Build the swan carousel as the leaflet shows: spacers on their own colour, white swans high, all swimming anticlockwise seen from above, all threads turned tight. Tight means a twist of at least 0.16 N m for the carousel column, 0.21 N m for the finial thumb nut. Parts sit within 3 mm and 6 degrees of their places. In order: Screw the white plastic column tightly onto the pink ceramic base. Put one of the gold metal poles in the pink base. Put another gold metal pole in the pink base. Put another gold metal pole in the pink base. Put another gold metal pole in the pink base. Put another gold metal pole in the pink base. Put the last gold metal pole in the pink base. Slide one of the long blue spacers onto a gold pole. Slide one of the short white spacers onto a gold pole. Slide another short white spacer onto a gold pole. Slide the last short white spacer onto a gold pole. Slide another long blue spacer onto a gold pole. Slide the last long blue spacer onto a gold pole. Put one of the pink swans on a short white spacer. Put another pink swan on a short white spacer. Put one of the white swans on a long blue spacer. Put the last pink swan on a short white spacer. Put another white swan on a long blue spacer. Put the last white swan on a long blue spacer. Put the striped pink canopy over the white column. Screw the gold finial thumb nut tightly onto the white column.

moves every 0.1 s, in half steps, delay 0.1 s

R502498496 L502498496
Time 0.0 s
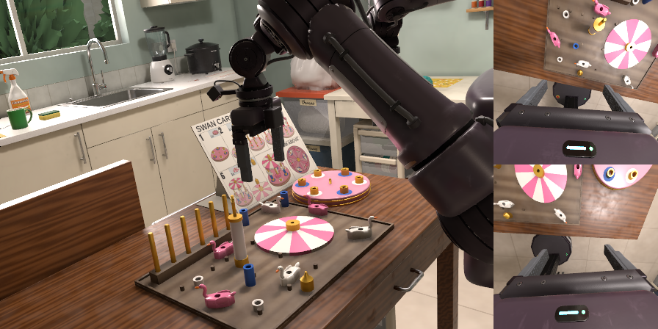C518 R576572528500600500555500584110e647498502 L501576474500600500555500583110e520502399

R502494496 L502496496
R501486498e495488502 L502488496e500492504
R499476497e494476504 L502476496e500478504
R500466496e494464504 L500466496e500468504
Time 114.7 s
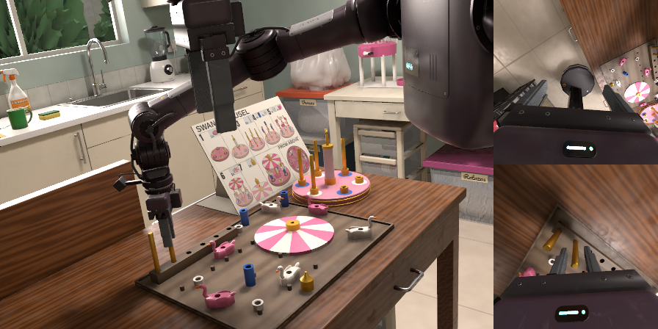C518 R441624507500600500497500600031e509524514 L490529386500600500473500596110e549453339

hold
hold
hold
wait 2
R504484500
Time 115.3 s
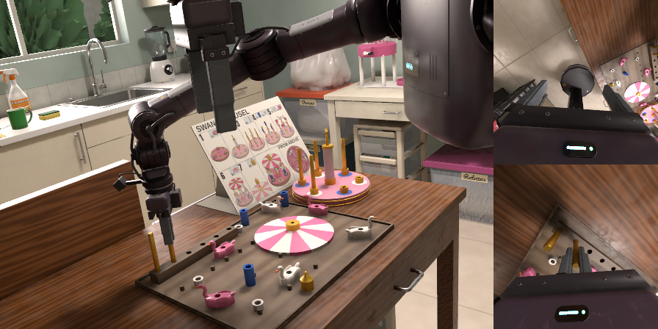C518 R441624507500600500497500600011e509524514 L490529386500600500473500596110e549453339

R504468500
R506456500
R510450502
R521450511
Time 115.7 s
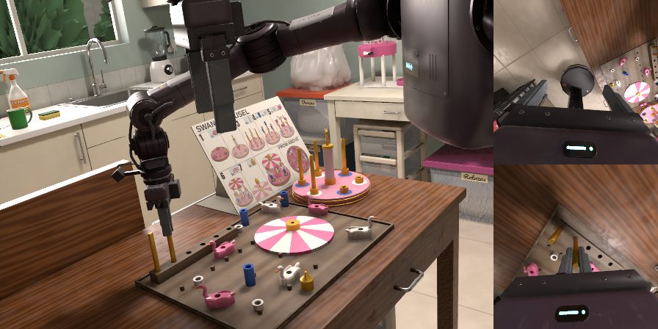C518 R441617507500600500497500600011e509521517 L490529386500600500473500596110e550453339

R539456525e524470551
R559462540e540472571
R576468552e553480581
R584474557e562484578
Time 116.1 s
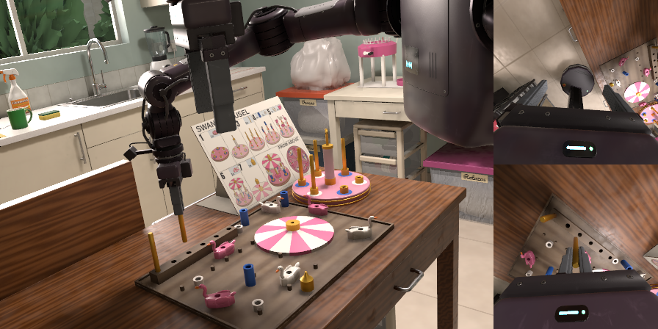C518 R451608514500600500497500600011e516514531 L490529386500600500473500596110e549452339

R584476559
R584482557
R584484557
R584486557
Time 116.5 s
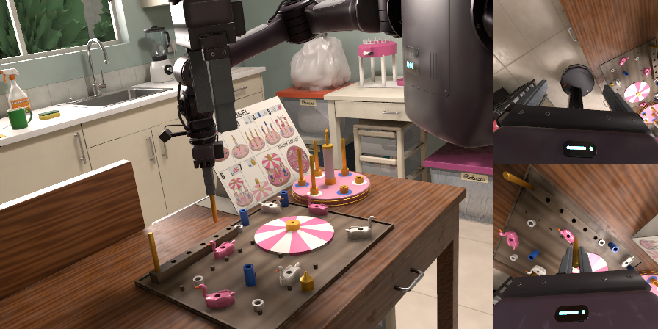C518 R470604527500600500497500600011e533511549 L490529387500600500474500596110e549452339

R584490557
R584494557
R584494557
R583496556
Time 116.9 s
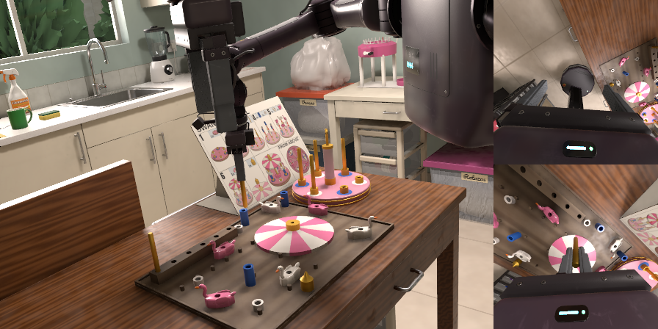C518 R488602540500600500497500600011e553510559 L490529386500600500474500596110e549452339

R584498557
R584498557
R584498557
R584500559e579498498
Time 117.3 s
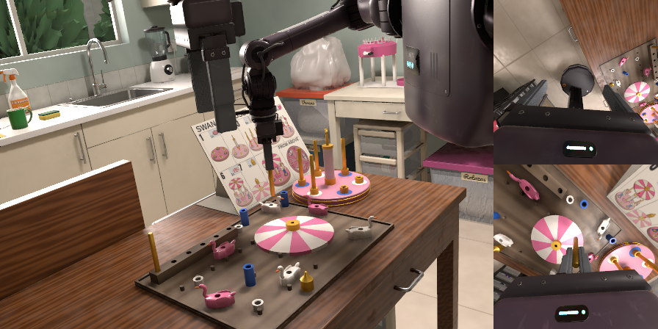C518 R507602553500600500497500600011e573509563 L490529386500600500474500596110e549452339

R584502559e578502494 Le498500506
R584504557e574498490
R583504556e566488487
R584504557e561480484
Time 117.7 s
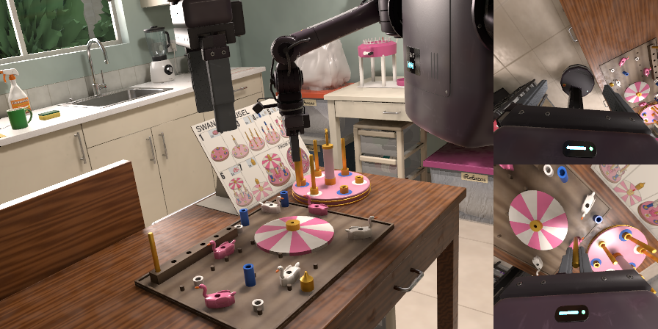C518 R525603567500600499497501600011e592509561 L490529386500600500474500596110e549452339

R584502557
R583504556
R584506557
R584506557
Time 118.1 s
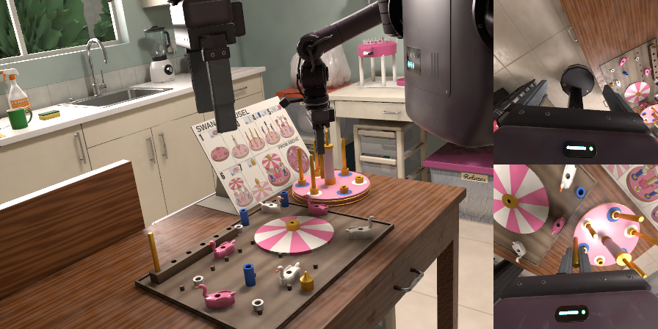C518 R544604580500600499497501600011e605504557 L490529386500600500473500596110e549452339

R584506559e530492485
R583506556e528496486
R580508553
R569508547
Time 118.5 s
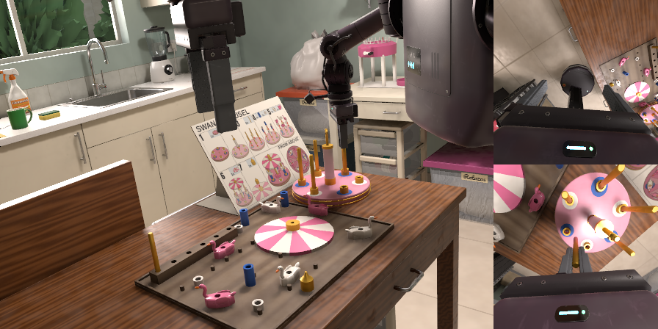C518 R562606593500600499497501600011e613502553 L490529386500600500474500596110e549452339

R554508536503502499500
R534510523
R518512510
R506512502
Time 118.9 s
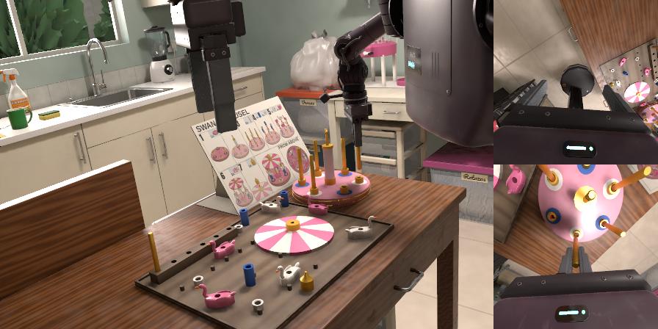C518 R572609600500600500498500600011e615501552 L490529386500600500473500596110e549452339

R503510497
R502506496
hold
R503498499
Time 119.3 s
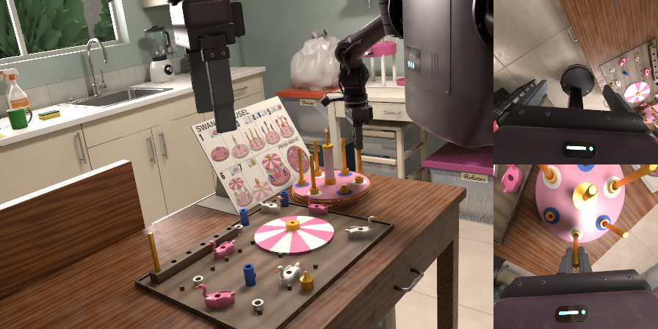C518 R573611600500600500498500600011e615502553 L490529386500600500474500596110e549452339

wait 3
R501498498
R499498497
hold
hold
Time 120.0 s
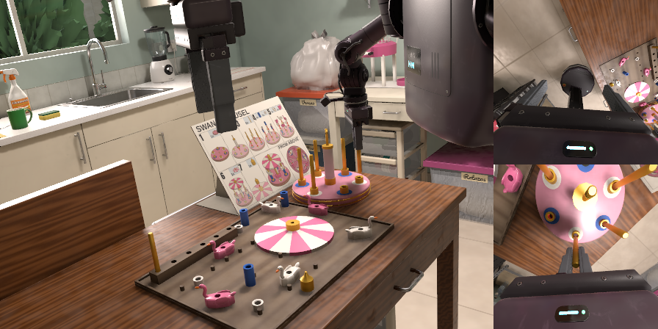C518 R572611600500600500498500600011e614502553 L490529386500600500473500596110e549452339

hold
R501500498
R501506498499500502500
R500508500
R500508500
R501508498
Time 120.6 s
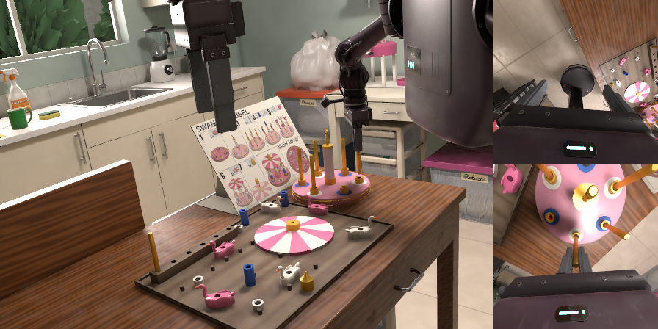C518 R572612600500600500498500600011e614503553 L490529386500600500473500596110e549452339

R503508499
R503508499
R501510498
R502510496
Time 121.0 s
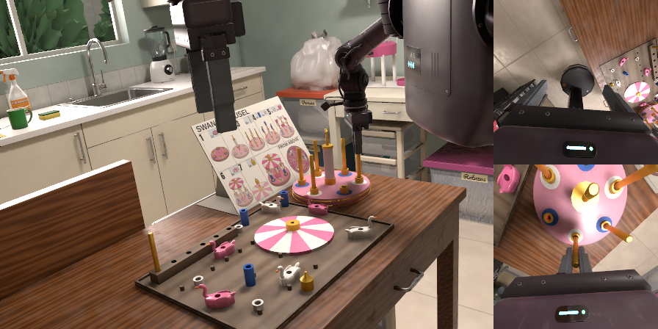C518 R572615600500600500498500600011e613503554 L490529386500600500474500596110e549452339

R503508497
R503508499
R503508499
R503508499
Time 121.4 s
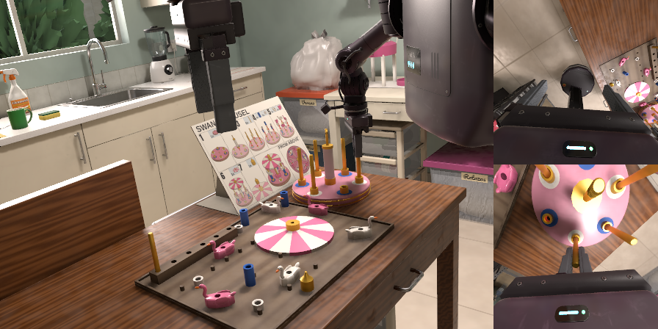C518 R572617600499600500498500600011e612504554 L490529386500600500473500596110e549452339

R503506497
hold
hold
R503498499500500500521
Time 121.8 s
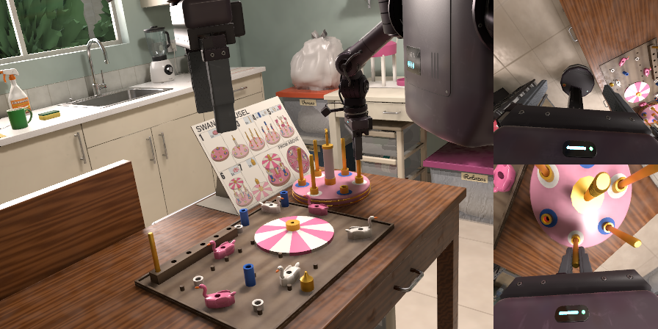C518 R572619600499600500498500600011e612505554 L490529386500600500473500596110e549452339

hold
hold
hold
hold
hold
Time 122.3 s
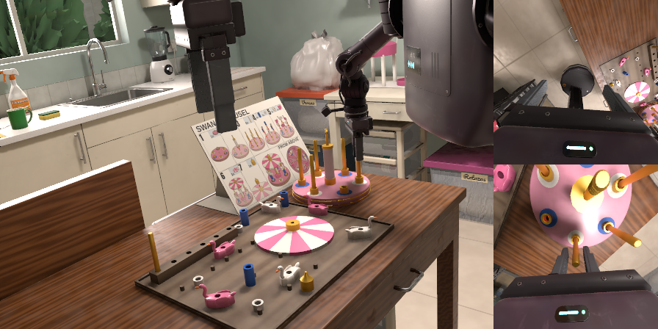C518 R572619600499600500498500600032e612505555 L490529386500600500473500596110e549452339

hold
hold
hold
hold
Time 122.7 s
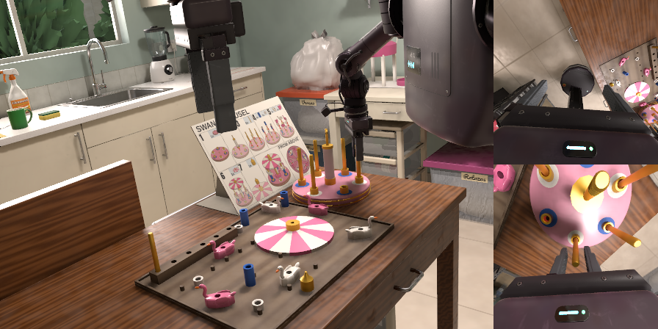C518 R572619600500600500498500600032e611505555 L490529386500600500473500596110e549452339

hold
R502482496e503500497
R502464496e514494493
R503452499
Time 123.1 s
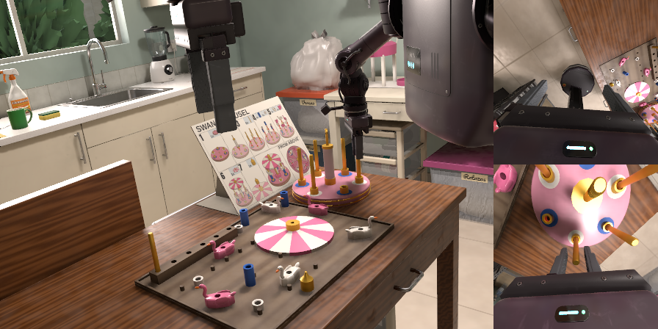C518 R572617600500600500498500600032e612505554 L490529387500600500474500596110e549452339

R501446498
R496448494
R487452486
R465458470498498499500
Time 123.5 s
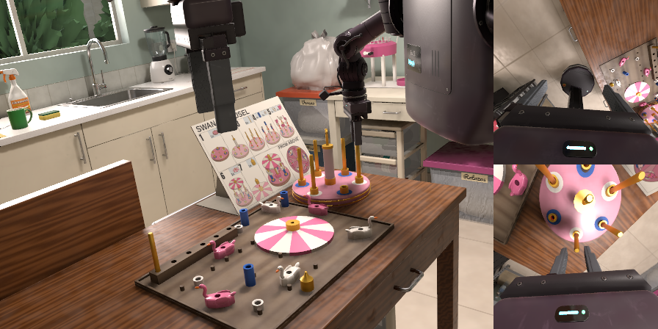C518 R571605600499600500498500600032e616501552 L490529386500600500473500596110e549452339

R443464454
R428472444500498500500e485508509
R420478438e475500513
R417482435500498500500e459490520
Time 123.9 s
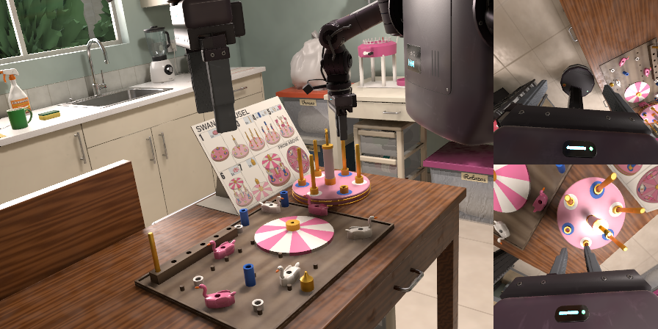C518 R557598589500600500497500600032e615500552 L490529386500600500473500596110e549452339

R419486434500496500500e452488521
R419490435e445492522
R419494435500498500500
R419496435500496500500
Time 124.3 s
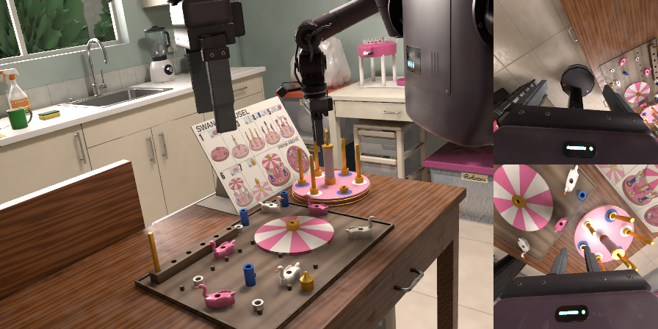C518 R538596575500600500495500600032e605497557 L490529386500600500473500596110e549452339

R417498435e428512522
R417500435499498502500
R419502434
R419502435500498500500
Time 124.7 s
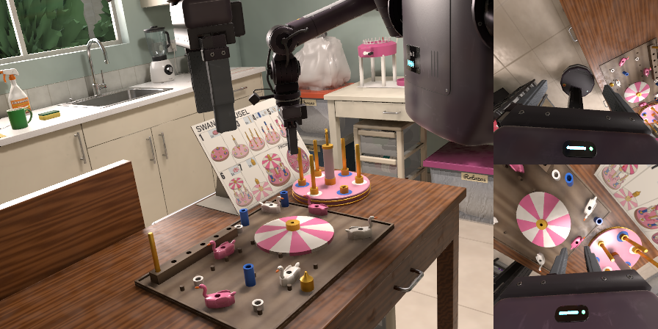C518 R519596561500600500493500600032e590500561 L490529386500600500473500596110e549452339

R419502435500496500500
R419504435
R419506435500498500500
R418506433
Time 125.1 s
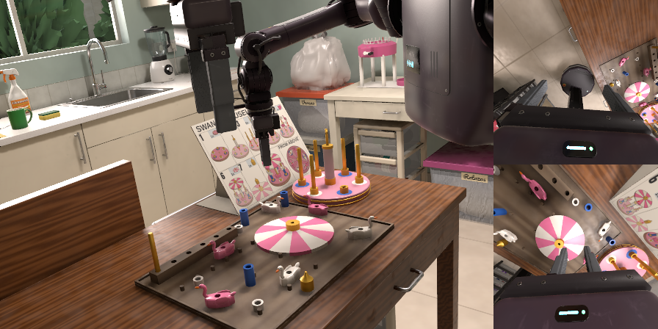C518 R500597547500600500491500600032e571507563 L490529386500600500473500596110e549452339

R419506435499496502500
R419508435
R421508434500498500500e406520460
R421508434e405502453
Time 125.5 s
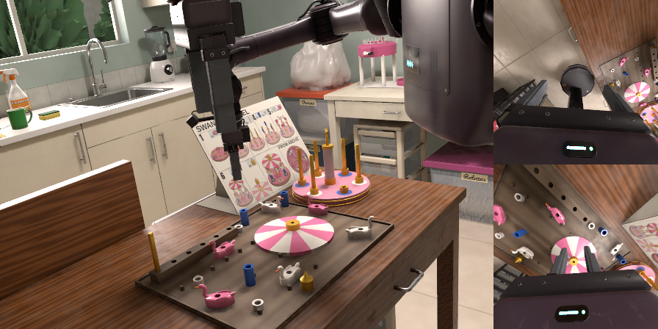C518 R481599533500600499489501599032e551515558 L490529386500600500473500596110e549452339

R417508435502498501500e406490445
R419508435502496501500e403482435
R419508434e407478426
R421508436501498503500e413476418
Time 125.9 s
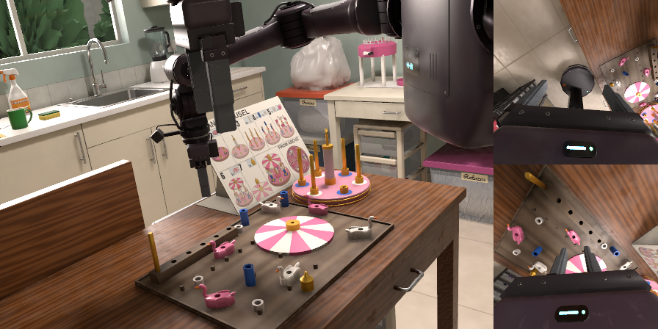C518 R460602517501600500487500599032e525512542 L489529386500600500474500596110e550453339

R421510436499496502500e419480405
R420510438e426496393
R422512439501498503500
R436514447
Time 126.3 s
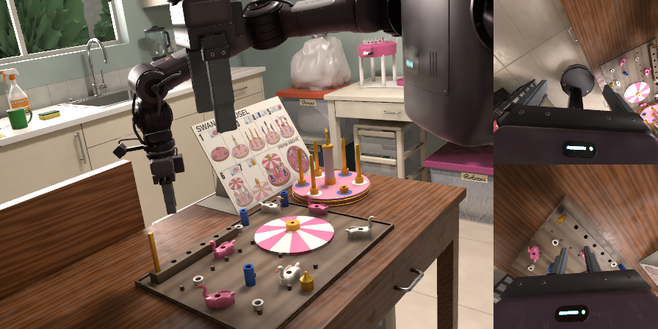C518 R443604505501600499485501599032e513510526 L490529386500600500473500596110e549452339

R451512456500498500500
R472512473
R490512487
R501512498
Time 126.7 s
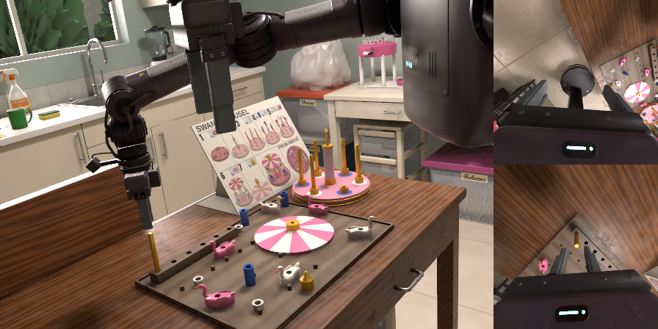C518 R433608497501600500484500599032e504515503 L489529386500600500473500596110e549452339

R504512500
R508508501
hold
hold
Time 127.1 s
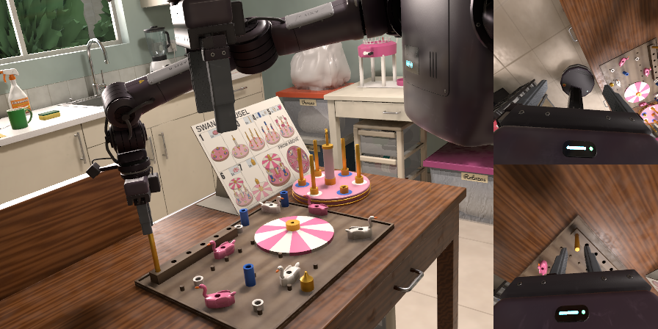C518 R433610497501600500484500599032e504518499 L490529386500600500473500596110e549452339

hold
hold
R508504501
R508514501
R509532499
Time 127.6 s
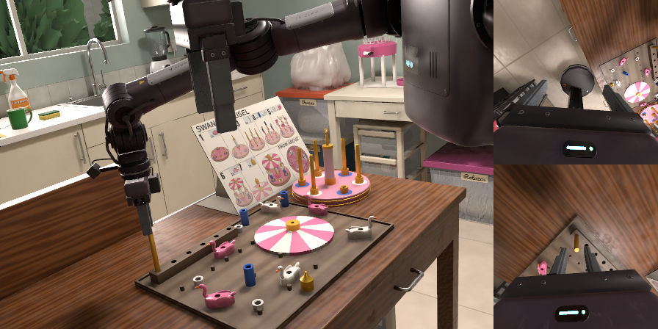C518 R433611497501600500484500599032e504518499 L490529386500600500473500596110e549452339

R509546499e504536469
R509548499501500503500e505542467
R508540501e507538468
R506524500e504522480
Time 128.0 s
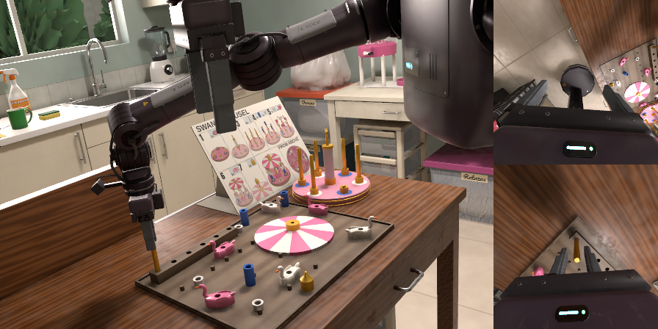C518 R433621497500600500484500599032e504525494 L489529386500600500474500596110e550452339

R507510499e502508494
Re502504496
hold
hold
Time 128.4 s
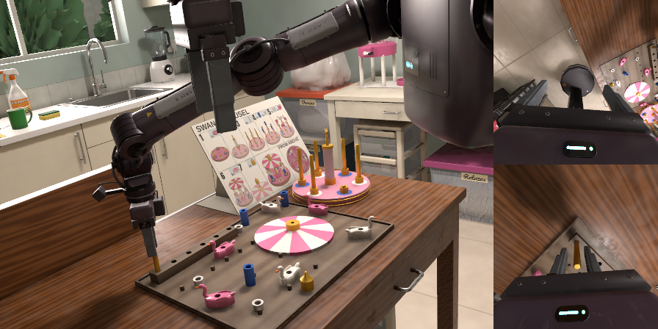C518 R432624497500600500484500599032e505527492 L490529386500600500473500596110e550452339

hold
hold
R509496499500500500468
hold
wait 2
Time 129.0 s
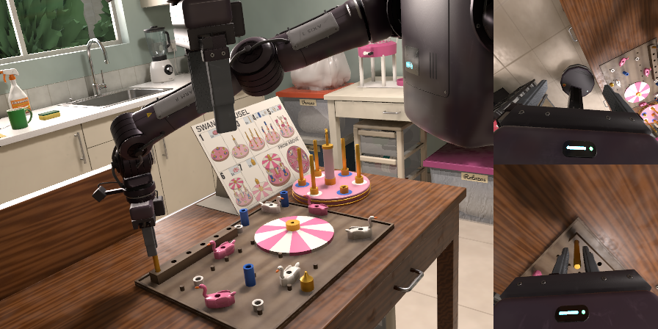C518 R433624497500600500484500599019e505528492 L490529386500600500473500596110e549452339

hold
hold
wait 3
R509484499
R511470500
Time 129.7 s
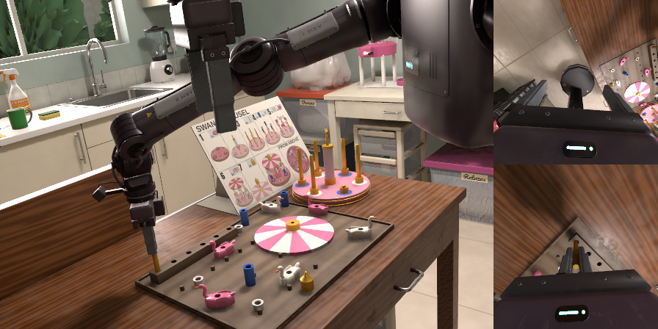C518 R432624497500600501484499599011e505528491 L490529386500600500474500596110e550452339

R510456502
R514448504
R529450514
R545458528
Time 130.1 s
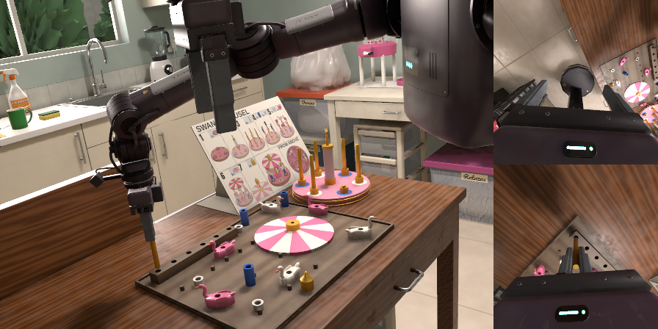C518 R433614497500600500484499599011e504520500 L490529386500600500473500596110e550452339

R561466541
R577472550
R584476553e553472596
R585480555
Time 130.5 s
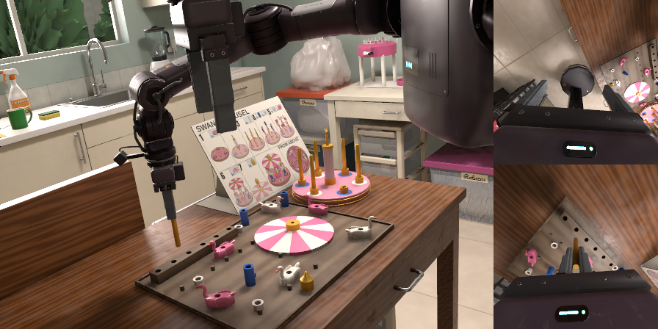C518 R447607508499600500484499599011e512512525 L490529386500600500474500596110e550452339

R587484556
R587486556
R586488558
R586492558
